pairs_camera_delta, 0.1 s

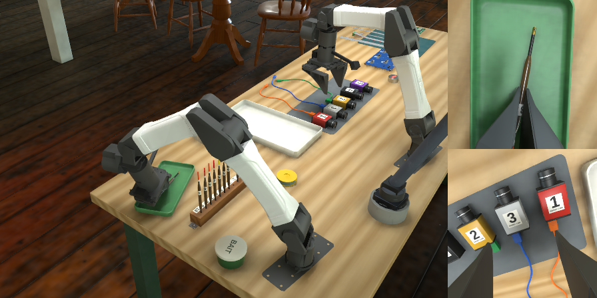R 377 -212 1534, 3 83 56, -76 39 -52, 75. L -166 101 1273, 17 54 83, 91 22 -34, 7. Camera 839, -1 -81 -58

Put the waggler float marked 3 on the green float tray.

R: position x=+0 y=+0 z=+0 | L: rotation rx=+0.0 ry=+0.0 rz=-0.1 grip=+15
